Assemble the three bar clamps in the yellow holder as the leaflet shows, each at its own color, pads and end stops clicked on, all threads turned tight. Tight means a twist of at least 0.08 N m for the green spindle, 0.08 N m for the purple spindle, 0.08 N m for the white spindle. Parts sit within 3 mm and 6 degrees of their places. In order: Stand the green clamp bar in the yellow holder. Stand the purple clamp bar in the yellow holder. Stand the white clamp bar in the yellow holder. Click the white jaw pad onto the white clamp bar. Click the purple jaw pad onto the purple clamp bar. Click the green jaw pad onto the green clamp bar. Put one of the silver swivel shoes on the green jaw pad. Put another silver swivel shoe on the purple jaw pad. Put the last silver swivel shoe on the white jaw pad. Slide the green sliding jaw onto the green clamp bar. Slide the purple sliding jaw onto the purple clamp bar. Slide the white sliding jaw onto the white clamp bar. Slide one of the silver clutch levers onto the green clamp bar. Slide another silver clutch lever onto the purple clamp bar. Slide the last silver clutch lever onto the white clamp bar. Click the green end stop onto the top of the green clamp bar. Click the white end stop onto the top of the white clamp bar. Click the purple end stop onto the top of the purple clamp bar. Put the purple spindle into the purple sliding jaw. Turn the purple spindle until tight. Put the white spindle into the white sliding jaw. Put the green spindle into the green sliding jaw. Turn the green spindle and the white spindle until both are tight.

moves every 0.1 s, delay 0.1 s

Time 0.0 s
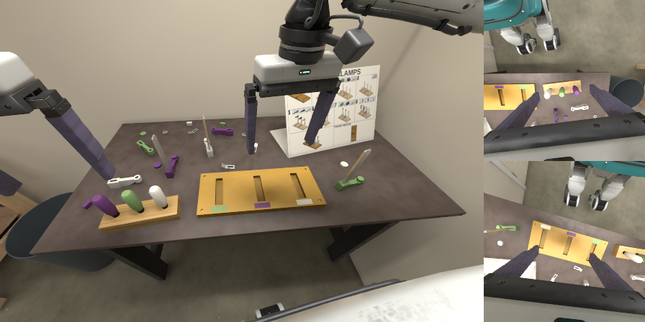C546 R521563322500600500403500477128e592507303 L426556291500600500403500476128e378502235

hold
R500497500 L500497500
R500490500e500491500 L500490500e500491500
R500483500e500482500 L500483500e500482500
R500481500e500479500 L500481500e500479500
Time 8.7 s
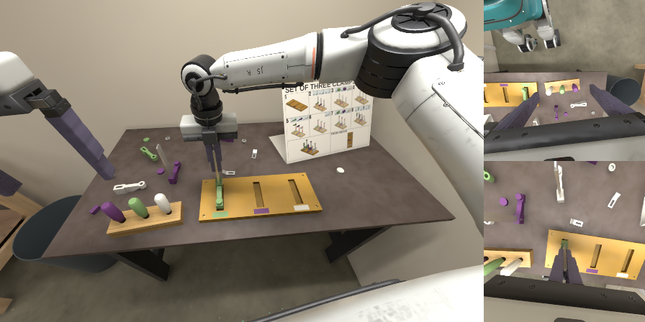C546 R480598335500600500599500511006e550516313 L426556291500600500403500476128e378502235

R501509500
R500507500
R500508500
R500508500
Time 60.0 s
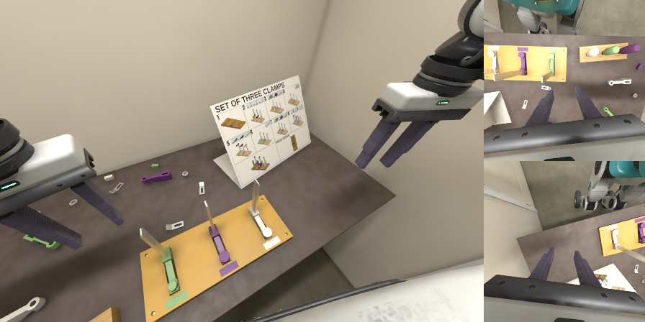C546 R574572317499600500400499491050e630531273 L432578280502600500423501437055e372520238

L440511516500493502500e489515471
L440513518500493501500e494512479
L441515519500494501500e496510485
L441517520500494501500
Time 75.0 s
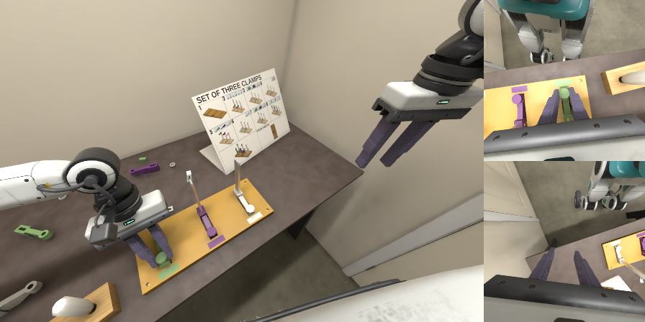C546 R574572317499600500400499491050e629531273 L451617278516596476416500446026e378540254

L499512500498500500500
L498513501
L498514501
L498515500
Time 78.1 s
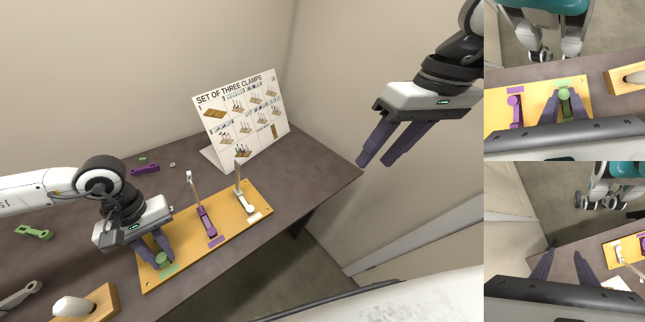C546 R574572317499600500400499491050e629531273 L451621278515596476416500446026e378542254

hold
hold
hold
L500502500
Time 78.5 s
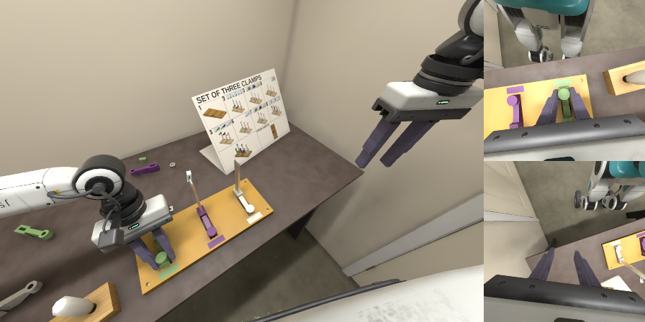C546 R574572317499600500400499491050e629531273 L451621278515596476416500446040e378543254

hold
hold
hold
L500500500501500500500
L500499500
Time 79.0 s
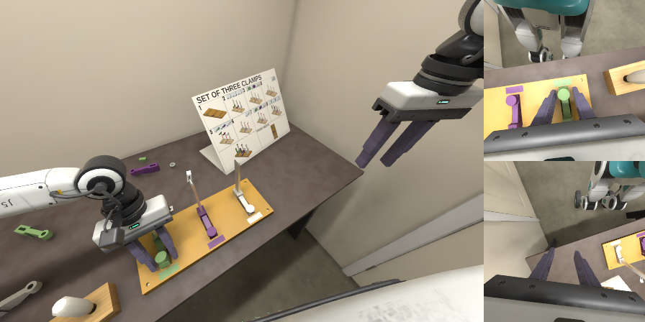C546 R574572317499600500400499492050e629531273 L451622278516596475416500446042e378543254

L500498500502500501500
L501497500503500502500
L501497500503500502500
L501497499504500503500
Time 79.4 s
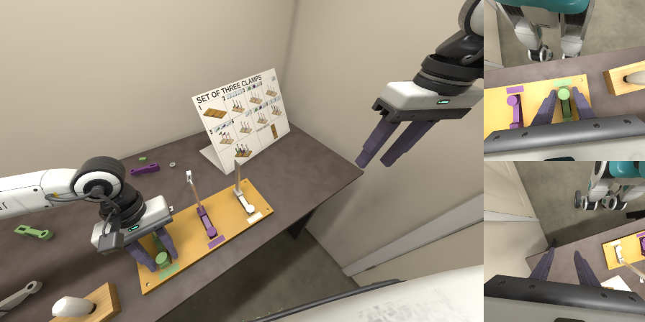C546 R574572317500600500400500491050e629531273 L451621277514597478416500446042e378542254

L500496499504499503500
L500496499504500502500
L501497500504500502500e500493501
L501497500503500502500
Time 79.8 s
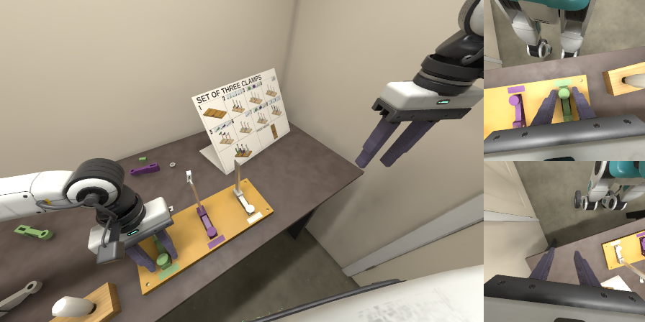C546 R574572317499600500400499491050e629531273 L451619277510598484416500446042e378541254

L501498499502500502500
L500499500
hold
hold
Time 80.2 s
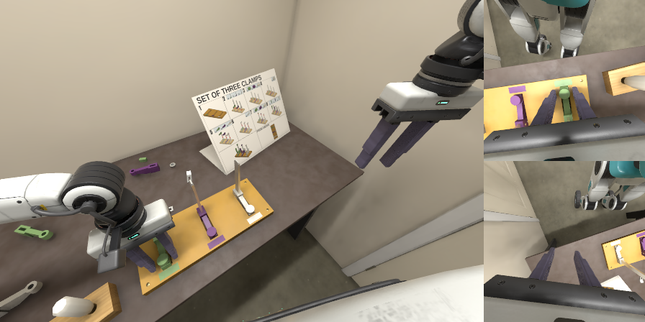C546 R574572317499600500400499491050e629531273 L451619277508599488416500445042e379539255

hold
L500500500500500500460
L500500500500500500460
L500500500500500500460
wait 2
L500500500501500500474
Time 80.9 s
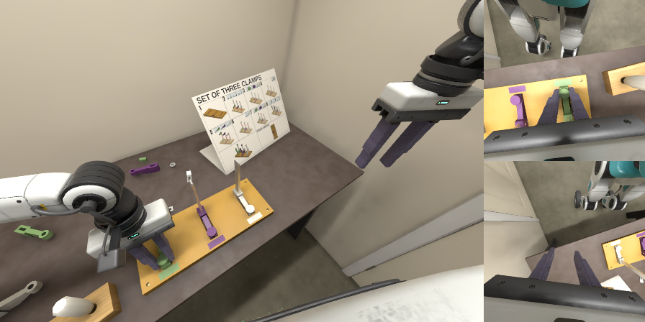C546 R574572317499600500400499491050e630531273 L451619277508599488416500445026e379539255

hold
L500500500500500500500
hold
hold
hold
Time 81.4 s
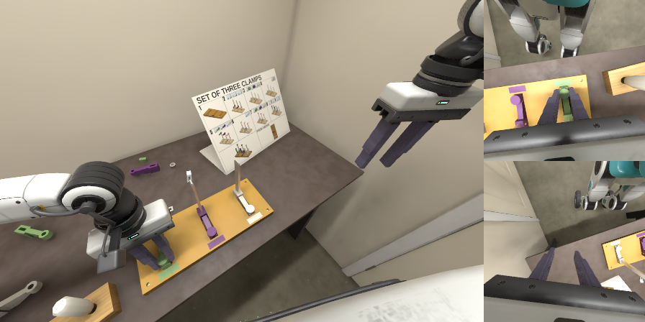C546 R574572317499600500400499491050e630531273 L451619277508599488416500445026e379539255

hold
L500499500499500499500
L500499501
L499499502
L498500503
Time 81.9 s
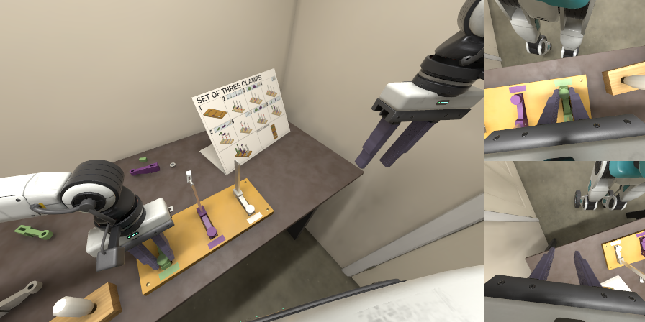C546 R574572317500600500400500491050e630531273 L451618277508599487416500445026e379539254

L498500504
hold
hold
L500501501501500501500
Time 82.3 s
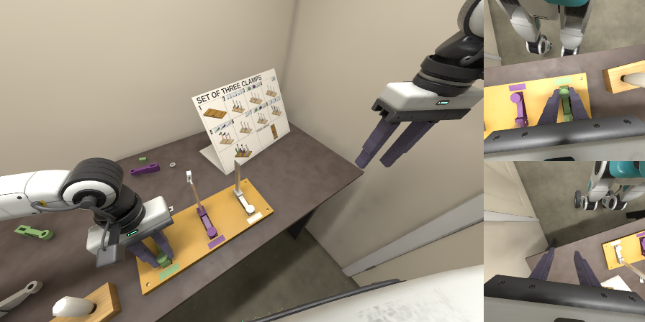C546 R574572317499600500400499491050e630531273 L451618278508599487416500445026e378539254

L500502500502500501500
L500502499503500501500
L500502499503500502500
L501503499503500502500
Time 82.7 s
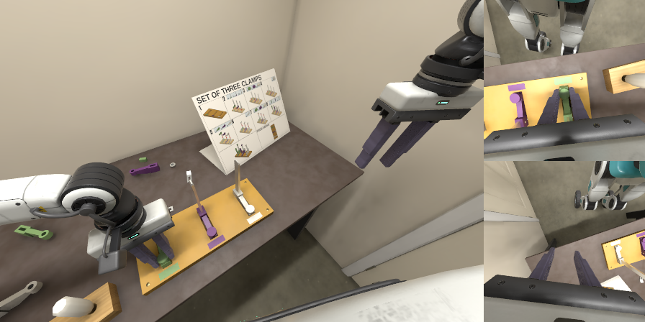C546 R574572317500600500400500491050e630531273 L451619278506599491416501445026e379539255

L501503499504500502500
L501503499504500503500
L501503499503500502500
L501503499503500502500
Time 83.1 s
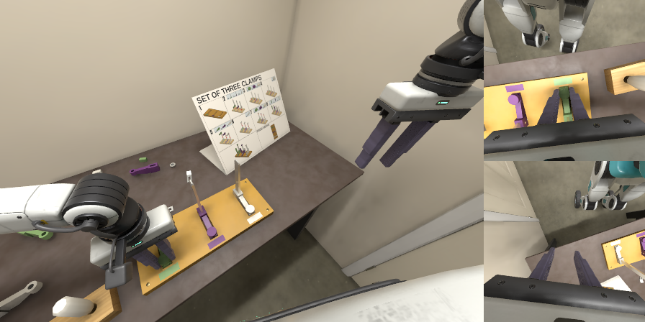C546 R574572317500600500400500491050e630531273 L451621278503600496416500445026e380539256

L500502499
L500501499501500501500
hold
hold
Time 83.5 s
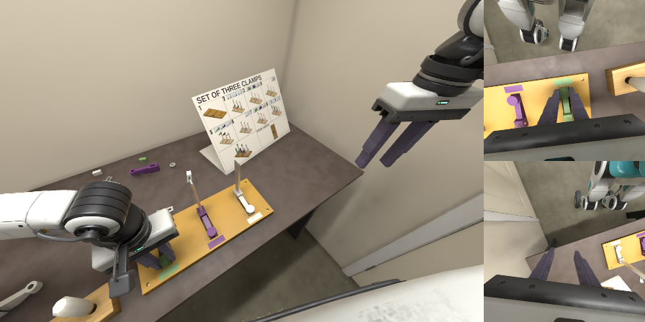C546 R574572317500600500400500491050e630531273 L451621278500600500416500445026e380540257

L500501500500500500516
hold
hold
L500500500
hold
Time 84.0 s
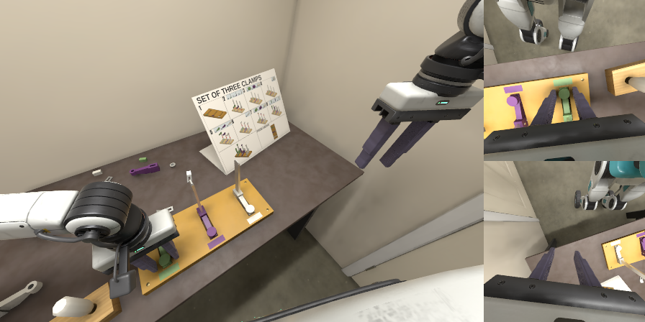C546 R574572317500600500400500491050e630531273 L451622278500600500416500445042e380540257

hold
hold
L499489500
L495479499500499500508
L482475497500498500500
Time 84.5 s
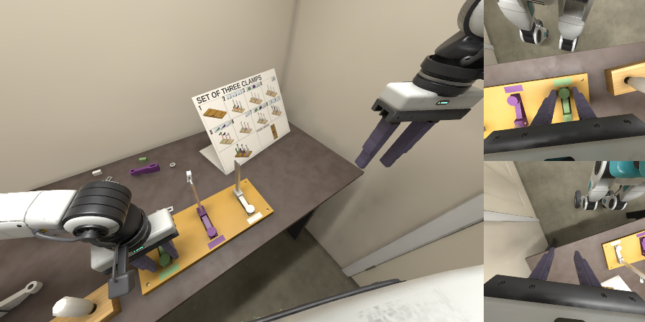C546 R574572317500600500400500491050e630531273 L451621278500600500416500445042e380539257

L466476495500496500500
L453483493500494500500
L444492491499492500500
L442498490499492500500
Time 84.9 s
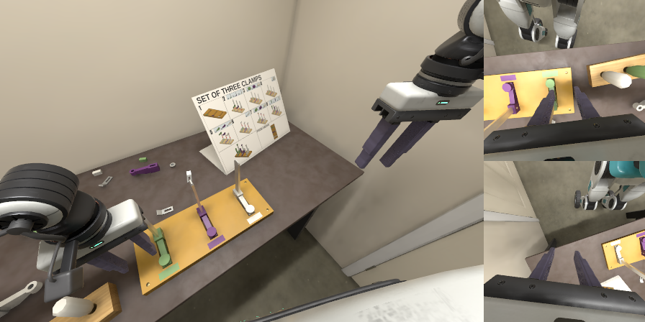C546 R574572317499600500400499491050e630531273 L437610275500600500420500440050e371534240

L441501490500492501500
L440503490500492501500
L440503490500492501500
L440503490500492501500
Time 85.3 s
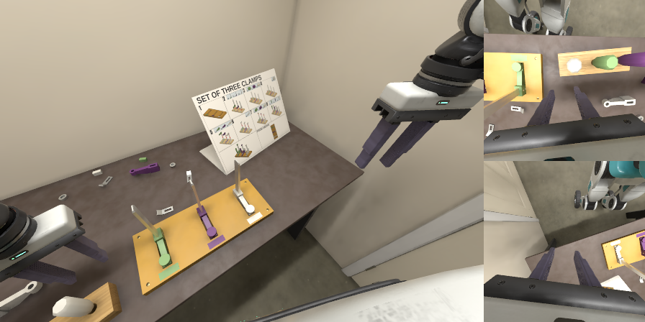C546 R574572317499600500400499491050e630531273 L411610271501600500428501431050e365537211

L440503490499492501500
L440503491499492501500
L440502491500492501500e506504476
L441502490500491501500e506504482
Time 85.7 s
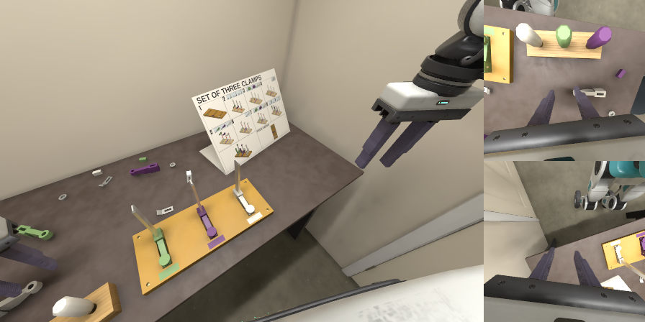C546 R574572317499600500400499492050e630531273 L388611266501600500436501423050e367538193

L441503490500491501500e504503489
L441504491500492501500e503501495
L442504491500493501500e500501500
L449505492500493501500
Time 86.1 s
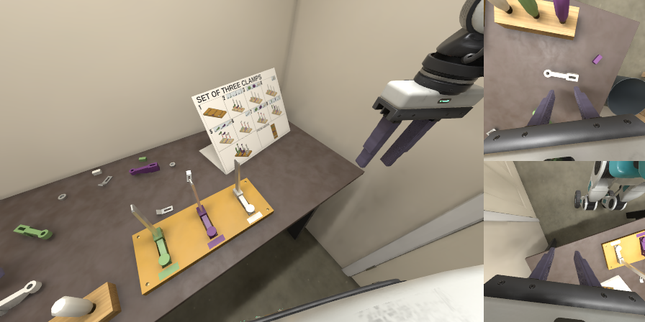C546 R574571317499600500400499491050e629531273 L358612261501600500448501415050e369539187

L460507494500494502500
L474509498500497502500
L487510500
L496506500500499501500
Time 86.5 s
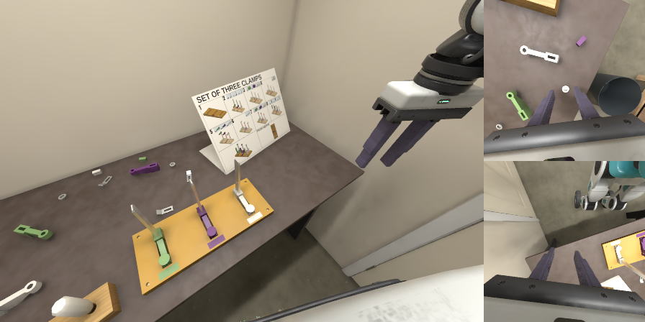C546 R574571317499600500400499491050e630531273 L341614258501600500455501411050e368539189

L499502500
hold
hold
hold
hold
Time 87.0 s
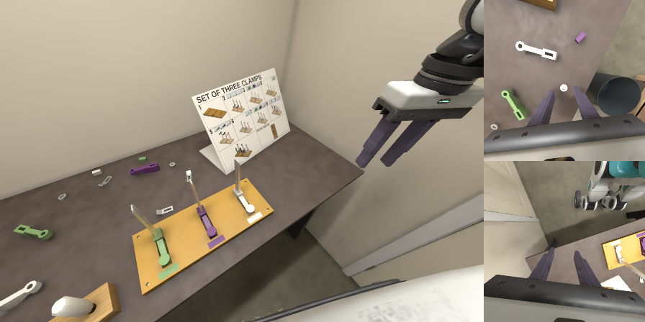C546 R574571317499600500400499491050e629531273 L339616258500600500455500411050e368539189

hold
L501500501
hold
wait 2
L500506501
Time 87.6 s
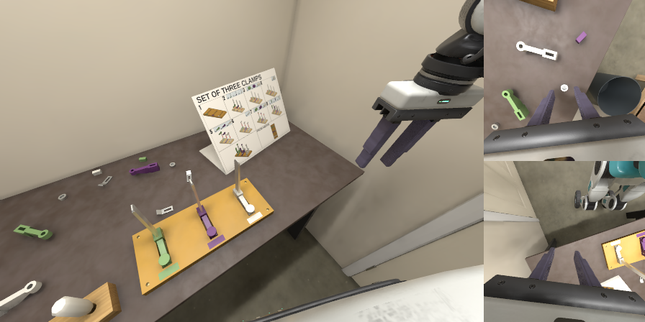C546 R574571317499600500400499491050e629531273 L339616258500600500455500411050e368539189

L501513501
L501519501
L500521500
L500518500
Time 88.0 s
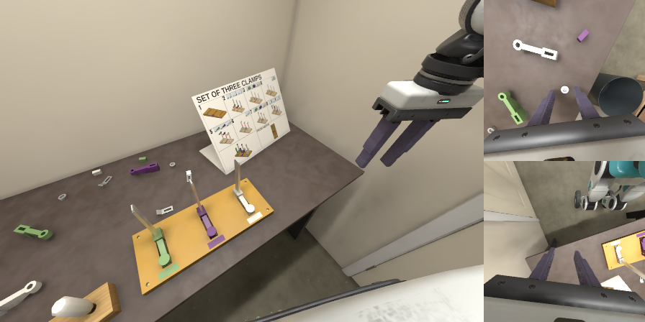C546 R574571317499600500400499491050e629531273 L339622258500600500455500411050e368539190

L500512500500500500500
L500506500
hold
L500500500
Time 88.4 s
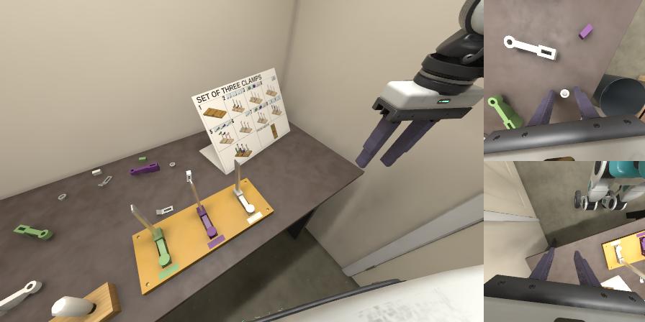C546 R574571317499600500400499491050e629531273 L339627258500600500455500411050e367539192

L500500500500500500460
L500500500500500500460
L500500500500500500460
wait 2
L500500500500500500467
hold
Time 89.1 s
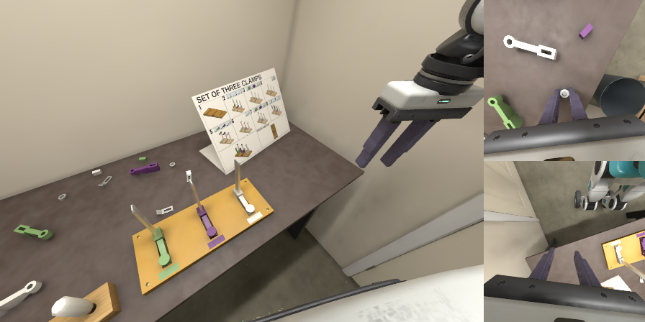C546 R574571317499600500400499491050e629531273 L339627258500600500455500411021e367539192

hold
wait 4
L502489500
L506478501500501500500
L518472503500503500500
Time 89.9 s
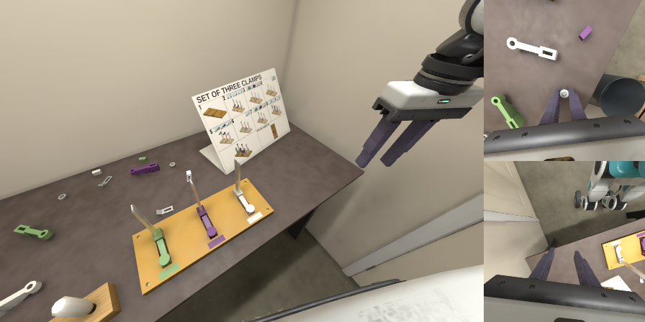C546 R574571317500600500400500491050e630531273 L340626258500600500455500411021e368539191

L533473505499505500500
L546479508499506500500
L555486510500507499500
L559492510500508499500
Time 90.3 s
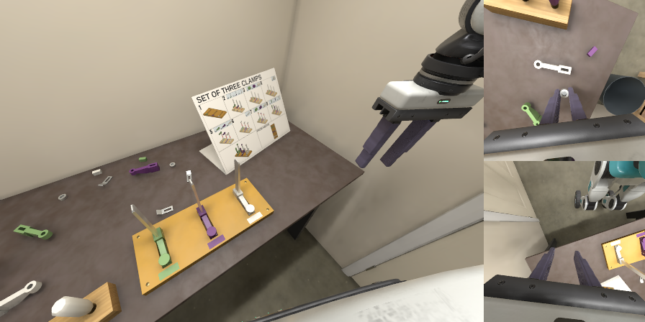C546 R574571317500600500400500491050e629531273 L356614261499600500448499414021e368538188

L561496509500508499500
L561498510500508499500
L561498510499509498500
L561497510500509498500
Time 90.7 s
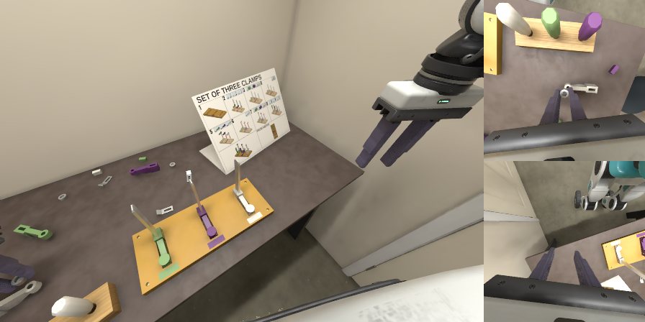C546 R574571317500600500400500491050e629531273 L383612266499600500438499422021e367538192

Re499500500 L560497509500508499500e495496536
Re499500500 L560498509500508499500e496493544
L560497511500508499500e499492551
L560497510500508499500e505493559
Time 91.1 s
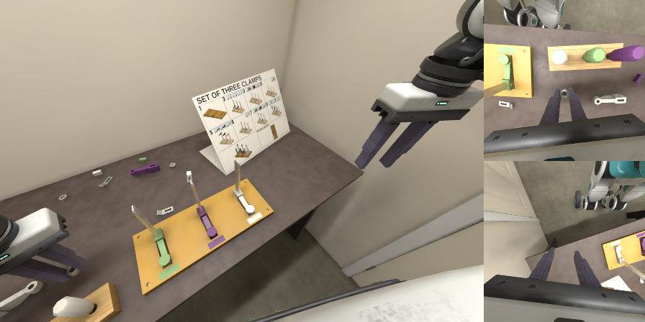C546 R574572317500600500400500491050e629531273 L409611271499600500428499430021e365537208

L561497509500508499500e511493564
L560498510500508499500e518494566
L558499510500508498500e523495562
L550501508500507498500
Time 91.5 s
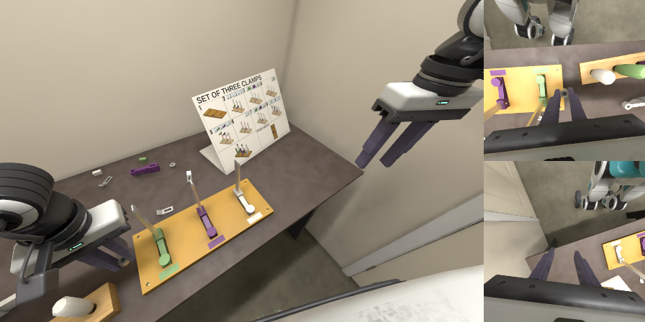C546 R574572317500600500400500491050e629531273 L433609275499600500421499438021e369533236

L540503506500506499500
L525508504
L512510503500501499500
L503507501
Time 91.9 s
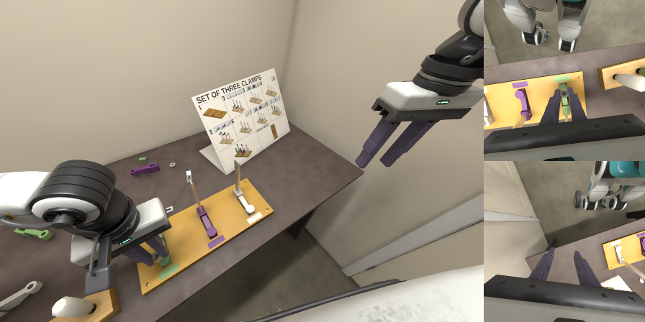C546 R574572317500600500400500491050e629531273 L451612277499600499416499445021e379533256

L500503500
hold
hold
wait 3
L500506500
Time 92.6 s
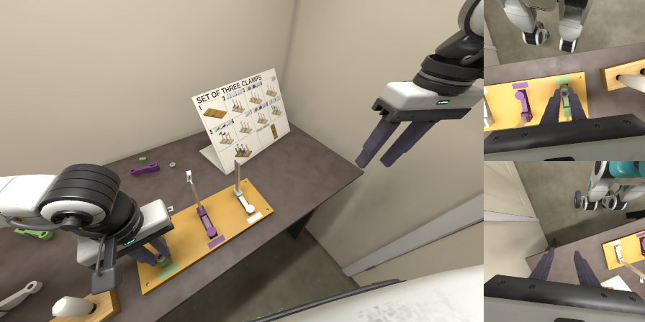C546 R574572317499600500400499491050e629531273 L451613278500600500416500445021e380535256

L500511500501501500500
L500512500
L500509500
L500505500
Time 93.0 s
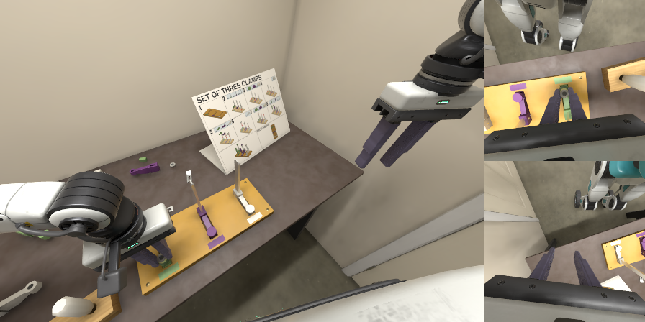C546 R574572317499600500400499491050e629531273 L451616278500600500416500446021e380537256

hold
hold
L500500500500500500517
hold
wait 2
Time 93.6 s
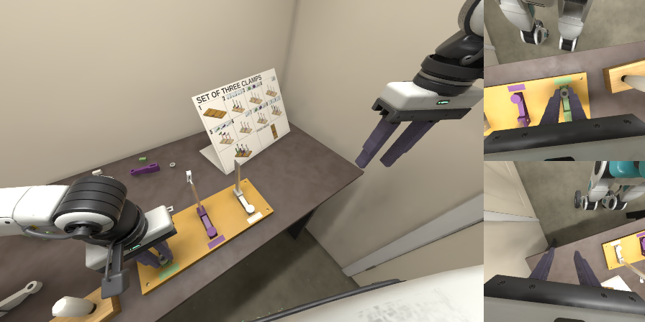C546 R574572317499600500400499491050e629531273 L451618278500600500416500446021e380538257

hold
hold
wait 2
L500488500
L500475501500500500513
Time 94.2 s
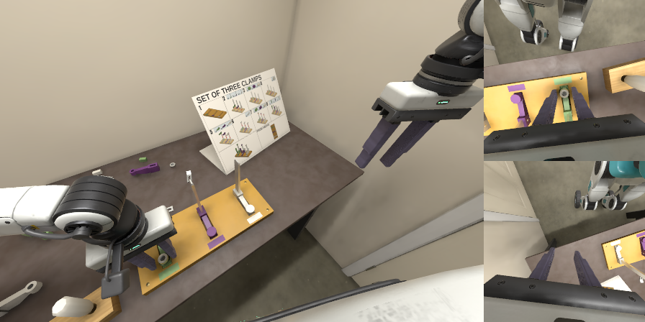C546 R574572317500600500400500491050e629531273 L451617278500600500416500446038e380538257

L499461502500499500500e499476496
L498451504
L495445509499497500500
L492443514499496500500
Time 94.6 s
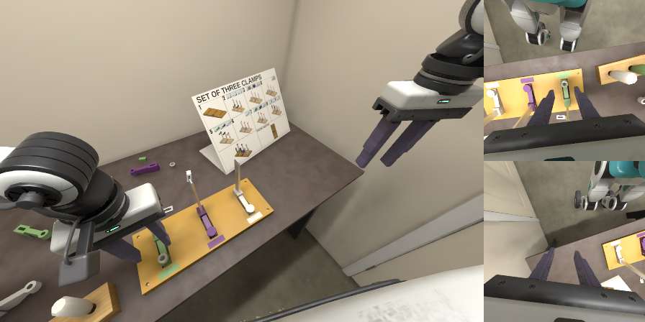C546 R574571317500600500400500491050e629531273 L451601279500600501416501445051e379528255

L488448522499494500500
L483458529500491500500
L479476537500489501500e502490500
L477493542500488501500e504497505
